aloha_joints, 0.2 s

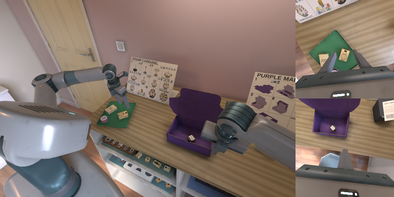R joints 101 52 -78 135 -84 90 -104, 474 -192 197, 24 14 -96, 17 -98 -10, 0. L joints 100 70 -97 116 90 -85 42, 543 410 99, 14 -2 -99, -7 -100 1, 71. Torso joints 664. Base. Camera 75 -257 755, 57 54 -62, 63 -77 -10
[1.752, 1.223, -1.687, 2.017, 1.564, -1.480, 0.725, 0.55, 1.762, 0.906, -1.362, 2.364, -1.462, 1.566, -1.822, 0.00, 0.664, 0.000, 0.000, 0.000]

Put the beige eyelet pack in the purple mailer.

[1.782, 1.346, -1.715, 1.933, 1.569, -1.481, 0.481, 0.55, 1.764, 0.905, -1.361, 2.362, -1.459, 1.568, -1.823, 0.00, 0.663, 0.000, 0.000, 0.000]
